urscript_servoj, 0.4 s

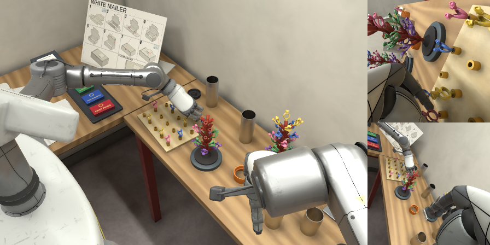R joints 81 96 -49 133 -71 64 -161, 388 -196 389, 0 0 -100, 71 70 0, 104, tips 9 -10 133, 25 112 135, 7 113 135, -11 113 131. L joints 39 65 -48 97 98 -39 -86, 687 319 46, 59 -5 -81, 10 99 2, 9, tips 16 -32 134, 17 -67 136, 7 -47 80, -11 -44 72. Torso joints 720. Base. Camera 69 -405 960, 43 56 -71, 77 -64 -3
servoj([1.4058, 1.6684, -0.8520, 2.3260, -1.2373, 1.1136, -2.8152]) # right
rq_move(0) # right
set_thumb([0.009, -0.010, 0.133]) # right
set_index([0.025, 0.112, 0.135]) # right
set_middle([0.007, 0.113, 0.135]) # right
set_ring([-0.011, 0.113, 0.131]) # right
servoj([0.6803, 1.1303, -0.8361, 1.6966, 1.7144, -0.6855, -1.5093]) # left
rq_move(233) # left
set_thumb([0.016, -0.032, 0.134]) # left
set_index([0.017, -0.067, 0.136]) # left
set_middle([0.007, -0.047, 0.080]) # left
set_ring([-0.011, -0.044, 0.072]) # left
set_torso([0.720])
set_base([0.000, 0.000, 0.0000])

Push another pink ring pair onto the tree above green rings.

servoj([0.6982, 1.1598, -0.8216, 1.7321, 1.7166, -0.7057, -1.4704]) # left
rq_move(255) # left
set_thumb([0.017, -0.039, 0.132]) # left
set_index([0.018, -0.060, 0.133]) # left
set_middle([0.007, -0.048, 0.075]) # left
set_ring([-0.010, -0.044, 0.066]) # left
set_base([0.000, 0.000, 0.0001])
